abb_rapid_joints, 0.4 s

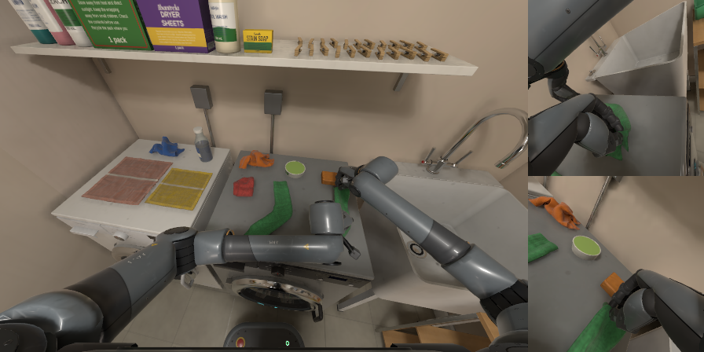R joints 16 55 -27 105 36 -60 36, 605 -316 924, 1 1 -100, 100 2 1, 0, tips 17 44 121, 24 57 124, 6 56 124, -13 52 121. L joints 46 7 -75 100 20 -71 46, 399 -233 924, 0 1 -100, -64 77 1, 0, tips 17 -44 121, 24 -57 124, 6 -56 123, -13 -53 121. Torso joints 720. Base. Head 0 46. Camera 131 0 1476, 70 0 -72, 0 -100 0
T_ROB_R: MoveAbsJ [16.2,55.2,-26.5,105.0,35.8,-59.5,36.3], vmax, fine, tool0;
T_ROB_R: g_MoveTo 0.0;
T_ROB_R: Set_thumb [17.2,43.9,120.8];
T_ROB_R: Set_index [24.4,56.8,124.2];
T_ROB_R: Set_middle [5.6,56.4,123.7];
T_ROB_R: Set_ring [-13.1,52.4,120.7];
T_ROB_L: MoveAbsJ [46.2,6.6,-74.7,99.8,20.1,-71.4,45.9], vmax, fine, tool0;
T_ROB_L: g_MoveTo 0.0;
T_ROB_L: Set_thumb [17.2,-43.6,121.2];
T_ROB_L: Set_index [24.4,-57.2,124.1];
T_ROB_L: Set_middle [5.6,-56.2,123.4];
T_ROB_L: Set_ring [-13.1,-52.8,121.2];
Set_torso [719.9];
Set_base [0.0,0.0,0.0];
Set_head [0.1,45.8];

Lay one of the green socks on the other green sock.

T_ROB_R: MoveAbsJ [17.4,54.5,-27.1,105.5,35.3,-61.1,37.2], vmax, fine, tool0;
T_ROB_R: Set_thumb [18.4,54.6,116.6];
T_ROB_R: Set_index [23.5,47.8,120.9];
T_ROB_R: Set_middle [5.6,53.2,122.4];
T_ROB_R: Set_ring [-13.2,52.9,120.7];
T_ROB_L: MoveAbsJ [46.0,8.6,-73.8,102.3,20.7,-72.3,45.3], vmax, fine, tool0;
T_ROB_L: Set_thumb [19.2,-55.4,116.1];
T_ROB_L: Set_index [23.4,-47.9,120.8];
T_ROB_L: Set_middle [5.6,-53.8,122.2];
T_ROB_L: Set_ring [-13.2,-52.7,121.3];
